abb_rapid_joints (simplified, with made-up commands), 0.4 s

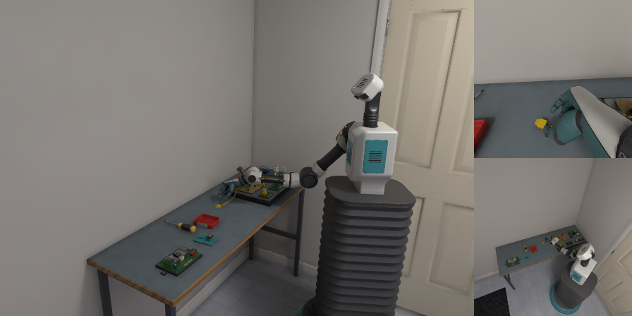R joints 35 4 59 7 -39 51, 700 -241 53, 44 51 -74, 76 -65 0, 16, tips 15 25 125, 15 69 126, 6 43 74, -10 40 66, -21 39 60. Torso joints 374. Base. Camera 470 1568 888, 8 -95 -31, -100 -8 1
MoveAbsJ [35.2,4.1,58.8,7.4,-39.2,51.1], v10, fine, tool0;
g_MoveTo 16.0;
Set_thumb [14.7,25.0,124.6];
Set_index [15.5,68.7,125.6];
Set_middle [6.2,43.2,73.9];
Set_ring [-9.9,40.4,66.2];
Set_little [-21.4,39.0,59.6];
Set_torso [374.4];
Set_base [0.0,0.0,0.0];

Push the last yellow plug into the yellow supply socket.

MoveAbsJ [39.3,1.3,44.7,-0.7,-29.5,58.0], v150, fine, tool0;
g_MoveTo 15.6;
Set_thumb [14.8,24.9,124.6];
Set_index [15.3,69.0,125.6];
Set_middle [6.1,43.2,74.0];
Set_ring [-10.0,40.4,65.7];
Set_little [-21.4,39.1,59.5];
